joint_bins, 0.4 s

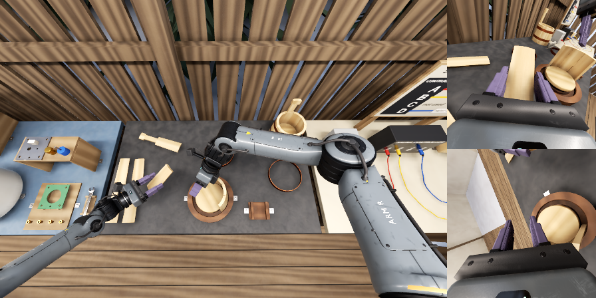R joints 72 10 -101 81 -56 22 -86, 356 107 1015, -45 47 -76, 77 -22 -60, 36. L joints 2 62 -56 85 13 37 -130, 409 297 930, 61 -75 -25, -76 -65 10, 55. Torso joints 675. Base. Head 0 66. Camera 219 0 1705, 41 0 -91, 0 -100 0

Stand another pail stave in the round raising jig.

97 141 161 131 147 110 198 96 147 131 110 120 111 183 103 122 128 128 128 128 128 128
